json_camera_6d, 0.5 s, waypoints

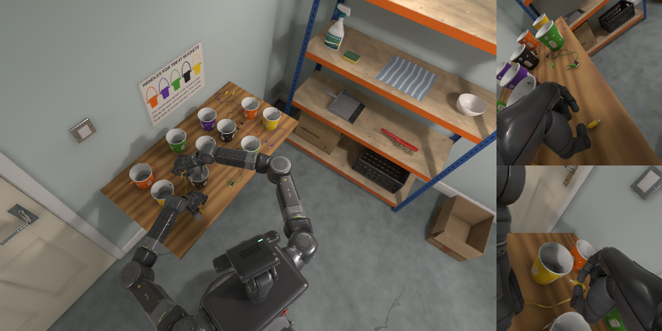R -315 46 1326, -24 51 83, -97 -14 -20, 0, tips 18 36 106, 19 54 108, 6 45 63, -10 43 56, -22 41 51. L -233 204 1369, -2 55 84, -58 67 -46, 11, tips 17 -28 106, 18 -66 108, 6 -44 74, -10 -40 66, -21 -39 60. Base. Camera 2143, 7 -52 -85
{"right": {"position": [-0.315, 0.046, 1.326], "rotation": [-0.011, 0.852, -0.524, -0.970, -0.137, -0.202], "gripper": 0.000, "thumb": [0.018, 0.036, 0.106], "index": [0.019, 0.054, 0.108], "middle": [0.006, 0.045, 0.063], "ring": [-0.010, 0.043, 0.056], "little": [-0.022, 0.041, 0.051]}, "left": {"position": [-0.233, 0.204, 1.369], "rotation": [0.814, 0.496, -0.302, -0.580, 0.674, -0.458], "gripper": 0.011, "thumb": [0.017, -0.028, 0.106], "index": [0.018, -0.066, 0.108], "middle": [0.006, -0.044, 0.074], "ring": [-0.010, -0.040, 0.066], "little": [-0.021, -0.039, 0.060]}, "base": [0.000, 0.000, 0.000]}

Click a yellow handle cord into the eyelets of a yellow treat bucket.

{"right": {"position": [-0.314, 0.046, 1.326], "rotation": [-0.011, 0.852, -0.524, -0.970, -0.137, -0.202], "gripper": 0.000, "thumb": [0.020, 0.048, 0.101], "index": [0.022, 0.039, 0.097], "middle": [0.006, 0.045, 0.064], "ring": [-0.010, 0.042, 0.056], "little": [-0.022, 0.041, 0.051]}, "left": {"position": [-0.237, 0.233, 1.417], "rotation": [0.815, 0.497, -0.299, -0.579, 0.676, -0.456], "gripper": 0.011, "thumb": [0.017, -0.028, 0.106], "index": [0.018, -0.066, 0.108], "middle": [0.006, -0.044, 0.073], "ring": [-0.010, -0.040, 0.066], "little": [-0.021, -0.039, 0.060]}, "base": [0.000, 0.000, 0.000]}
